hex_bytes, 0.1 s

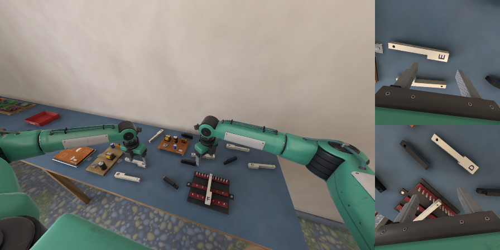R 89 525 402, 0 100 0, 79 0 62, 80. L -260 559 412, 0 100 -1, 96 0 -27, 80. Base. Camera 624, 0 61 79, 100 0 0

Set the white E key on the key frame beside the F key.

88C86B80E7FD80465744D8057FB8087F77FA7FA46C800800800
